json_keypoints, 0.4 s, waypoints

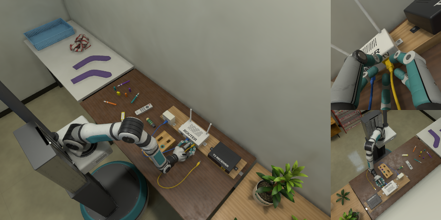R 570 -375 827, 96 -3 -28, -28 5 -96, 36, tips 0 -25 146, 23 -8 147, 14 24 146, -15 21 147, -23 -8 147. Base. Camera 66 -733 2049, 39 46 -80, 72 -70 -5
{"arm": {"points": [454.9, -371.2, 859.9, 577.9, -375.9, 853.4, 562.3, -373.1, 799.6], "thumb": [0.0, -24.7, 146.4], "index": [23.5, -7.6, 146.7], "middle": [13.5, 24.2, 145.8], "ring": [-14.8, 21.0, 146.7], "little": [-23.4, -7.7, 146.6]}, "base": [0.0, 0.0, 0.000]}

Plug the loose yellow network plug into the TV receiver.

{"arm": {"points": [418.6, -371.9, 901.8, 537.2, -376.0, 869.3, 512.0, -373.1, 821.8], "thumb": [0.0, -24.8, 146.4], "index": [23.8, -7.6, 146.8], "middle": [14.6, 20.3, 146.7], "ring": [-14.8, 20.9, 146.3], "little": [-23.8, -8.2, 146.5]}, "base": [0.1, -0.1, 0.000]}
